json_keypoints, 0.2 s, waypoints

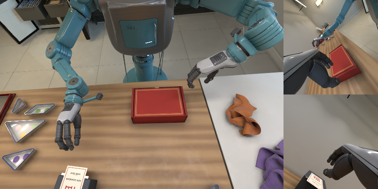R 767 -214 161, 84 11 -53, 54 -7 84, 23, tips 15 28 124, 21 65 125, 4 66 125. L 558 230 188, 2 -8 -100, -21 98 -8, 45, tips 15 -17 124, 21 -77 125, 4 -77 125. Base. Camera 885 45 633, -53 -6 -84, 0 100 -7
{"right": {"points": [666.4, -226.8, 225.1, 755.5, -212.4, 143.2, 778.6, -215.3, 179.0], "thumb": [15.1, 28.0, 124.2], "index": [21.2, 65.5, 125.3], "middle": [4.0, 66.0, 124.9]}, "left": {"points": [555.7, 239.6, 307.5, 551.3, 261.4, 185.2, 564.6, 198.0, 190.7], "thumb": [14.7, -16.9, 124.5], "index": [20.9, -77.2, 125.0], "middle": [3.7, -76.7, 125.4]}, "base": [0.0, 0.0, 0.000]}

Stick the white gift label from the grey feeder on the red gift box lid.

{"right": {"points": [671.8, -229.8, 204.6, 760.8, -215.5, 122.5, 784.1, -218.4, 158.5], "thumb": [15.3, 28.3, 124.3], "index": [21.1, 65.7, 125.3], "middle": [4.8, 65.6, 125.5]}, "left": {"points": [555.1, 239.1, 307.3, 550.6, 261.1, 184.9, 564.1, 197.4, 190.4], "thumb": [14.8, -16.6, 124.5], "index": [20.9, -76.8, 125.0], "middle": [3.7, -76.2, 125.4]}, "base": [-0.3, -0.7, 0.000]}
